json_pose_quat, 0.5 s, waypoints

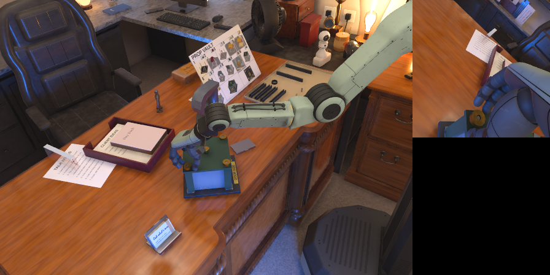R 708 369 152, 0 0 -100, 100 -4 0, 38, tips 19 27 149, 31 85 150, 9 84 150, -13 50 73. Base. Camera 243 1076 983, 36 -67 -65, -91 -41 -8
{"arm": {"position": [0.708, 0.369, 0.152], "rotation": [0.001, -0.721, -0.693, 0.000], "gripper": 0.038, "thumb": [0.019, 0.027, 0.149], "index": [0.031, 0.085, 0.150], "middle": [0.009, 0.084, 0.150], "ring": [-0.013, 0.050, 0.073]}, "base": [0.000, 0.000, 0.000]}

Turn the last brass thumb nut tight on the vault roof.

{"arm": {"position": [0.708, 0.370, 0.171], "gripper": 0.040, "thumb": [0.019, 0.026, 0.149], "index": [0.031, 0.086, 0.150], "middle": [0.009, 0.086, 0.150], "ring": [-0.013, 0.048, 0.079]}}
